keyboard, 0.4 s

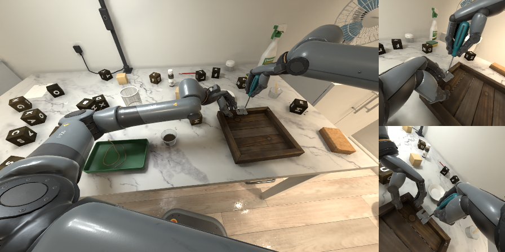R 259 302 441, 0 100 -1, -39 1 92, 1, tips 25 36 122, 25 62 126, 6 45 119, -14 43 56. L 184 374 408, 66 69 -29, -43 3 -90, 34, tips 17 -22 124, 26 -72 125, 6 -72 124, -15 -73 121. Base. Head 13 50. Camera 439, 0 76 65, 100 0 0

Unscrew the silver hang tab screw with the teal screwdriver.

R> d3 r1 w1 q26 x1
